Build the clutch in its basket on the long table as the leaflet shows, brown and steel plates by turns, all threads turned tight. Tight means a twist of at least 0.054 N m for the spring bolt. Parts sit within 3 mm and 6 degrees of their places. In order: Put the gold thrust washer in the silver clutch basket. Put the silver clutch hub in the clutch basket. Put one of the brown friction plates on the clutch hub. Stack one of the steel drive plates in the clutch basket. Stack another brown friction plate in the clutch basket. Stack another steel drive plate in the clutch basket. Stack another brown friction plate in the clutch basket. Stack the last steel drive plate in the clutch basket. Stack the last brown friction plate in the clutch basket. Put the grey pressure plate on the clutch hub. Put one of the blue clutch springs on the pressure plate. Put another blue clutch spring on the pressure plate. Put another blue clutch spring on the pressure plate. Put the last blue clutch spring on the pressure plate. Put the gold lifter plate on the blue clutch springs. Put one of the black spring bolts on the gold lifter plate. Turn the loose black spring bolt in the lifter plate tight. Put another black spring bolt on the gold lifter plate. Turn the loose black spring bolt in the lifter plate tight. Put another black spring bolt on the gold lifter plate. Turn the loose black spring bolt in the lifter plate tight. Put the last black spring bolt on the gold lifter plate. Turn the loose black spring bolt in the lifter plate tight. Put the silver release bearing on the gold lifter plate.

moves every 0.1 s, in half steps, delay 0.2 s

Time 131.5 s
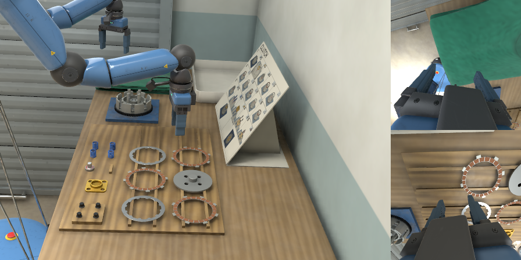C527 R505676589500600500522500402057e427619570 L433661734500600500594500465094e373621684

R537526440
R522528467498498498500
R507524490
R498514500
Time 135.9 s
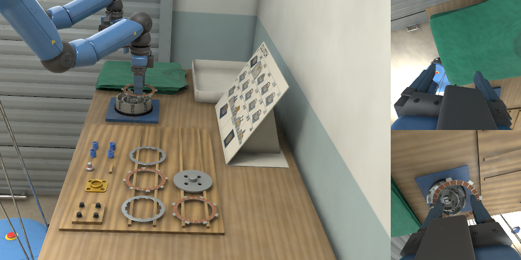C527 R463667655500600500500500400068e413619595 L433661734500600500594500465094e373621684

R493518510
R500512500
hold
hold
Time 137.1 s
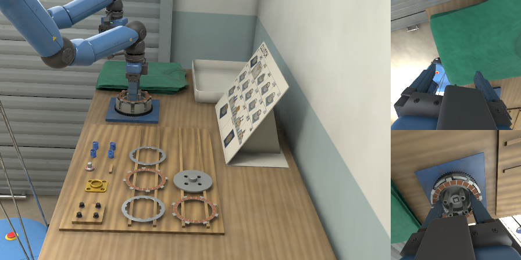C527 R460678660500600500498500400068e412618597 L433661734500600500594500465094e373621684

R500504500
R500502500
hold
hold
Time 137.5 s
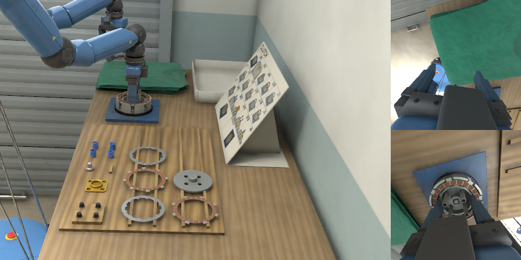C527 R460680660500600500498500400068e412618597 L433661734500600500594500465094e373621684

hold
R500500500500500500490
hold
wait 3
R498498498
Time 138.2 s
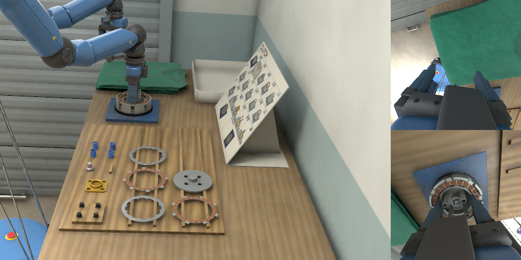C527 R461680660500600500498500400058e412618597 L433661734500600500594500465094e373621684

hold
hold
hold
R500466500
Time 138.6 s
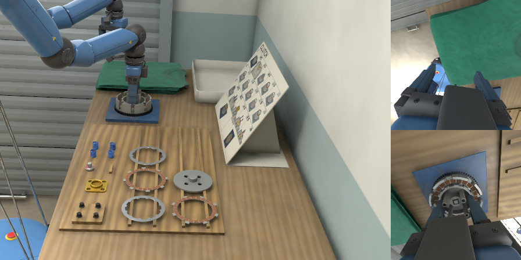C527 R460680660500600500498500400058e412618597 L433661734500600500594500465094e373621684

R502436494
R508446464500498500500
R516470431500496500500
R521486411500494500500
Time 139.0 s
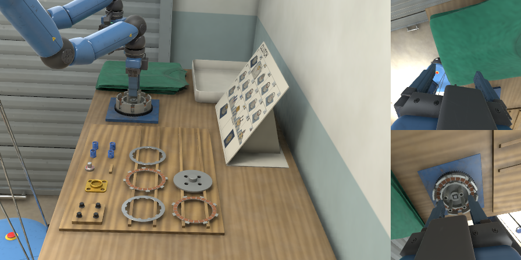C527 R462669655500600500499500400058e411619595 L433661734500600500594500465094e373621684

R523496401500494500500
R521506399500494500500
R521512403498494500500
R523514403498492500500
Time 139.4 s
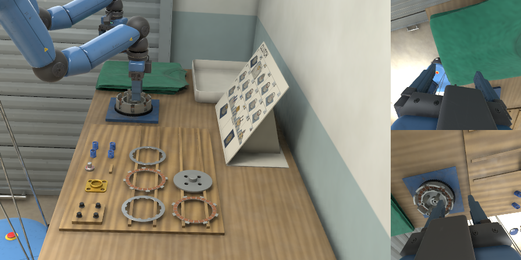C527 R467669633500600501504501400058e408625582 L433661733500600500594500465094e373621684

R523514403
R521516401500494500500
R521516401498492500500
R523514403498494500500
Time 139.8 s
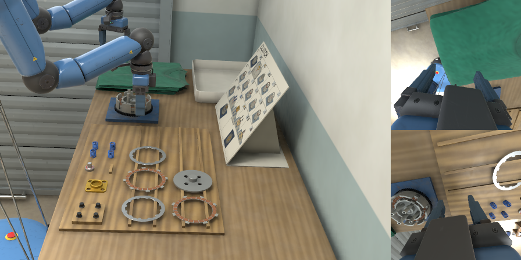C527 R471672614500600501508501400058e405629571 L433661734500600500594500465094e373621684

R523514403500494500500
R523516401500494500500
R523516405498494500500
R518524417498494500500
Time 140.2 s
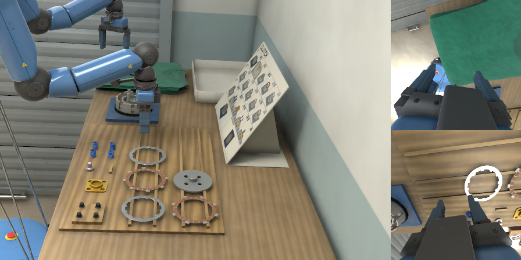C527 R477676589500600501514501401058e402630564 L433661734500600500594500465094e373621684

R516530433
R508530462498498500500
R503524488
R500514500
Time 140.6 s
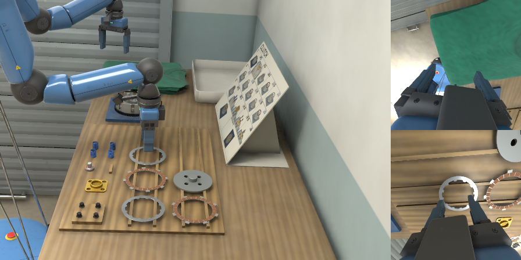C527 R479682577499600500516501401058e402631561 L433661733500600500594500465094e373621684

hold
hold
hold
R500512500
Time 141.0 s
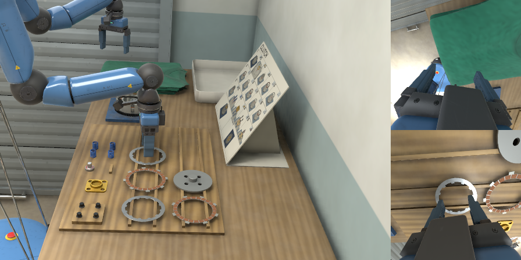C527 R479683577500600500517500401058e402631561 L433661734500600500594500465094e373621684

R502524500
R500522500
R500512500
R500506498
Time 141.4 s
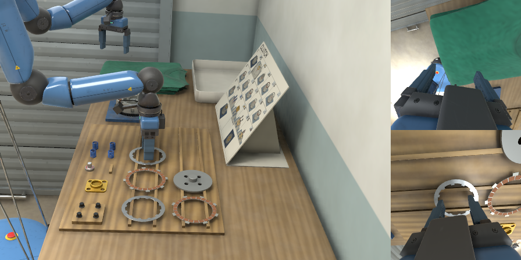C527 R479688577499600500517500401058e402631561 L433661734500600500594500465094e373621684

hold
hold
hold
R500500500500500498510
hold
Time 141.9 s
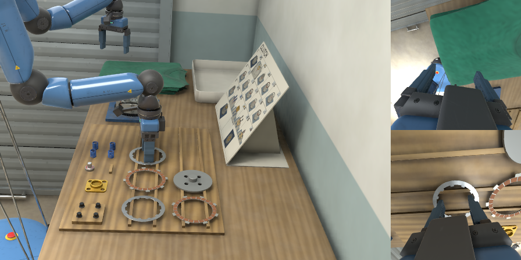C527 R480688577500600500517500401058e402631561 L433661734500600500594500465094e373621684

R498498500500500500500
hold
R500500500
hold
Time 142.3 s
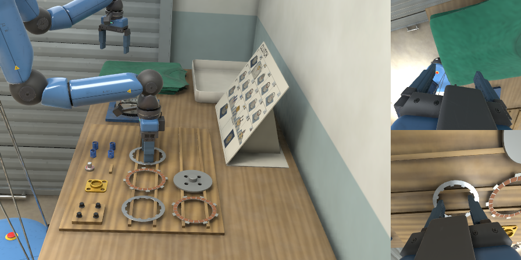C527 R479688577500600500517500401065e401631561 L433661734500600500594500465094e373621684

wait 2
R500486500
R500472506
R492464534500502500500
R485462565
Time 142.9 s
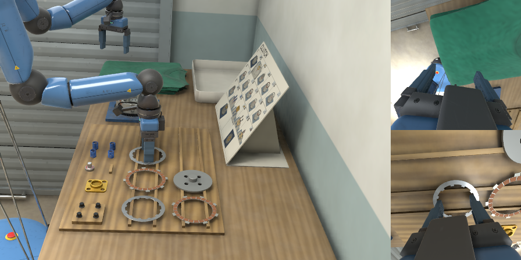C527 R480685578500600500517500401065e401631561 L433661734500600500594500465094e373621684

R480466585500504500500
R477472595
R477476597500504500500
R477478597502504500500
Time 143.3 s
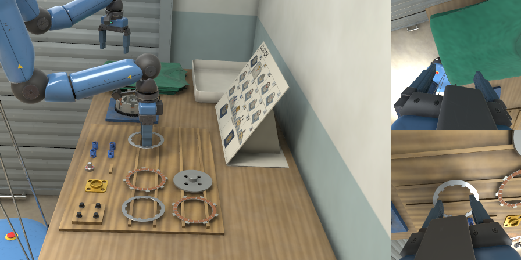C527 R475678595500600500514500401065e402630565 L433661734500600500594500465094e373621684

R477478599502504502500
R477478597500504502500
R477478597500504500500
R477478597502504500500
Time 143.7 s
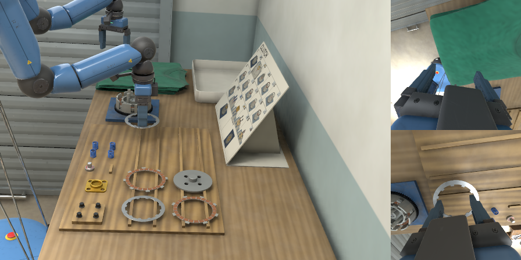C527 R470673617500600499511499401065e405628573 L433661734500600500594500465094e373621684

R477478599502504500500
R477480599502504500500
R477484597502504500500
R477488597500504500500
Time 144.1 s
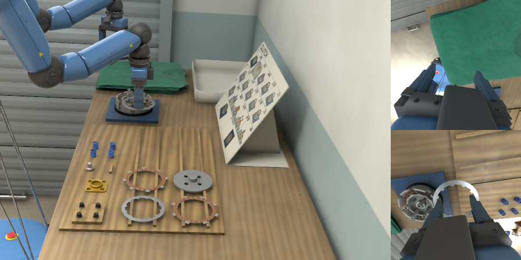C527 R465668639500600500508500400065e409624584 L433661734500600500594500465094e373621684

R479498587500504500500
R482508573
R490514542
R497516512
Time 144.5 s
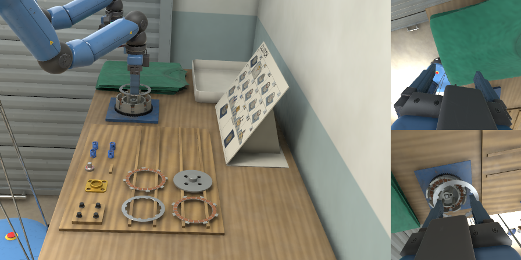C527 R461668658500600499505499400065e412618596 L433661734500600500594500465094e373621684

R500512498
hold
hold
hold
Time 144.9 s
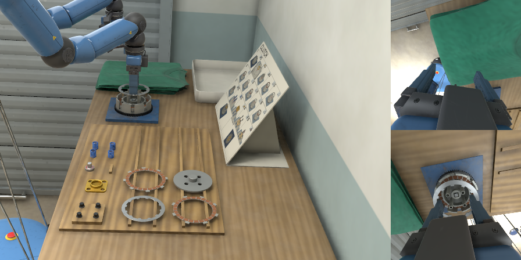C527 R460671660500600500505500400065e412618597 L433661734500600500594500465094e373621684

R500512500
R500526500
R500530500
R500528500
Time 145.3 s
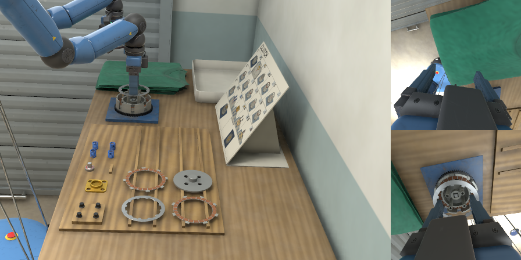C527 R460674660500600500505500400065e412618597 L433661734500600500594500465094e373621684

R500520500
R500514500
R500510500
R500506500
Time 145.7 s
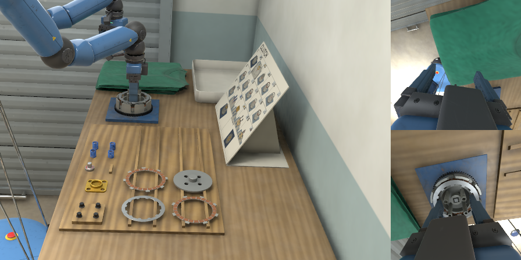C527 R460678660500600500505500400065e412618597 L433661734500600500594500465094e373621684

hold
hold
hold
R498496498
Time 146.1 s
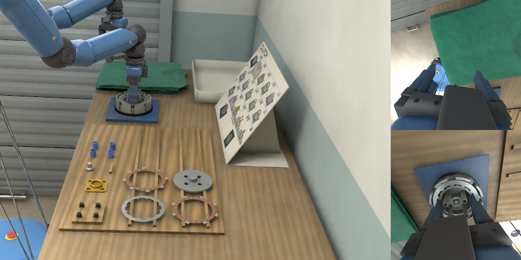C527 R460680660500600500505500400065e412618597 L433661734500600500594500465094e373621684

hold
R500498500
R500502500
R500502500
hold
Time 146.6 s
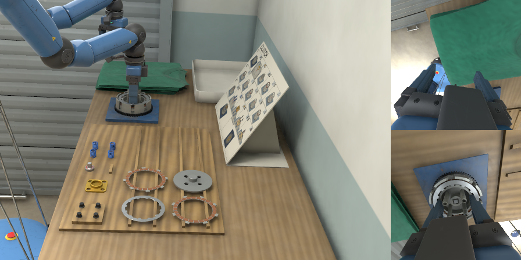C527 R460680660500600500505500400065e412618597 L433661734500600500594500465094e373621684

hold
R500498500500502500492
hold
hold
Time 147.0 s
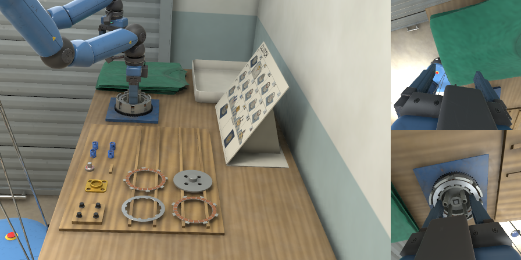C527 R460680660500600500504500400065e412618597 L433661734500600500594500465094e373621684

hold
hold
hold
R500466500
R500438494
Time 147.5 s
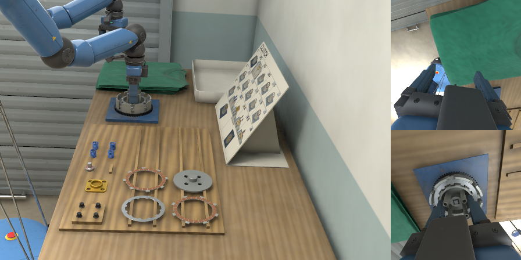C527 R460679660500600500504500400057e412618597 L433661734500600500594500465094e373621684

R506446464500498500500
R512468431500496500500
R515486411
R517496401500496502500
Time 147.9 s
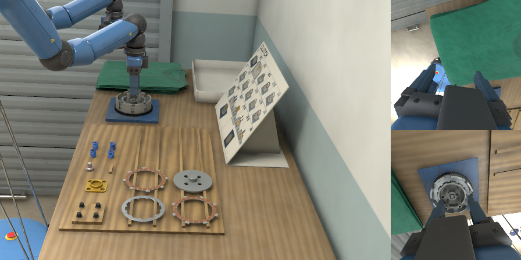C527 R462669652500600500506500400057e410621592 L433661734500600500594500465094e373621684

R517504399
R517508401498498500500
R517510403498496500500
R517508403
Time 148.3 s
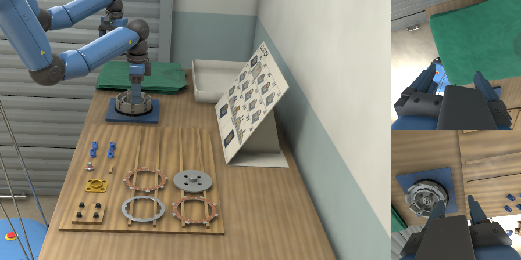C527 R466669630500600500508500400057e407627579 L433661733500600500594500465094e373621684

R517508401500496500500
R517510401
R517510401498498500500
R517508403498496498500
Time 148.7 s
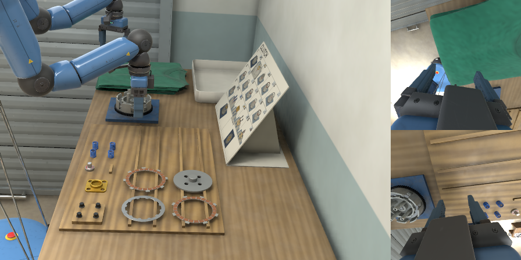C527 R470671606499600501511501401057e402630569 L433661734500600500594500465094e373621684

R517508403
R517510403498498500500
R517510401498496500500
R519508403
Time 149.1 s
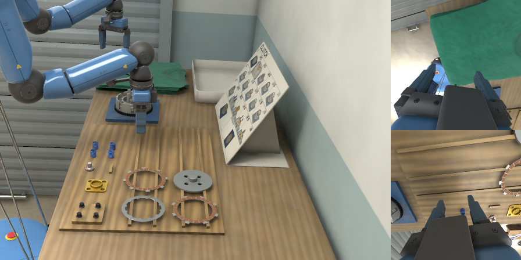C527 R474674584500600500513500401057e399631562 L433661734500600500594500465094e373621684

R519508403500496500500
R517510403
R517510403498498500500
R517512405498496500500
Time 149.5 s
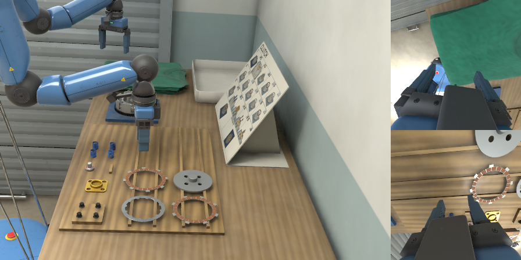C527 R477675565500600501516501401057e399631558 L433661734500600500594500465094e373621684

R516518415
R514526431498498500500
R506528462
R503524490
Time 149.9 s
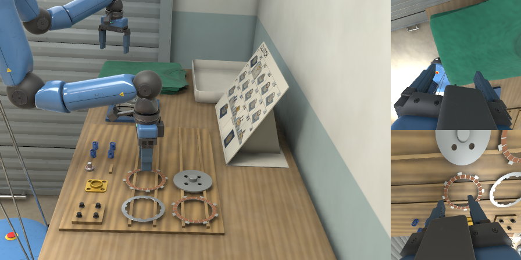C527 R480680546499600501518501402057e402631554 L433661734500600500594500465094e373621684

R500514500
hold
hold
hold
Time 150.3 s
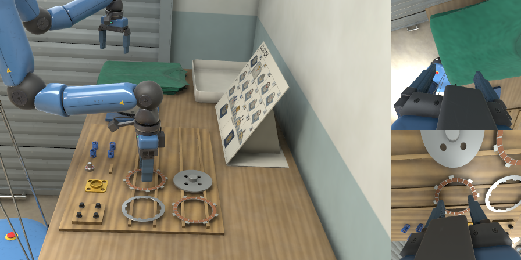C527 R481683544500600500518500402057e402631554 L433661734500600500594500465094e373621684

R500512500
R502526500
R500524500
R500514500
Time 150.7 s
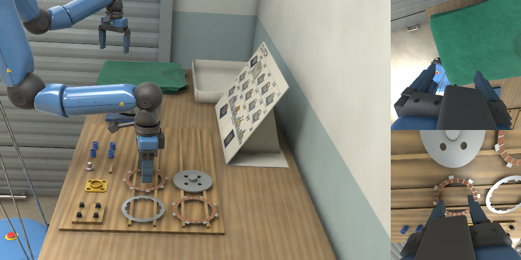C527 R481686544499600500518500402057e402631554 L433661734500600500594500465094e373621684

hold
hold
R500500500
hold
R500500500500500500514
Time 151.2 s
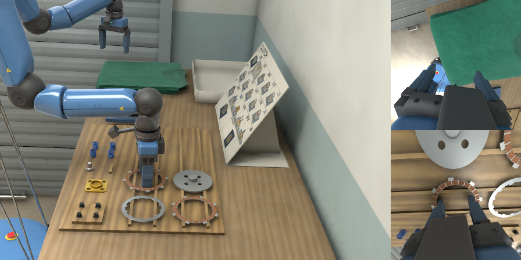C527 R481688544500600500518500402057e402631554 L433661734500600500594500465094e373621684

hold
hold
hold
hold
hold
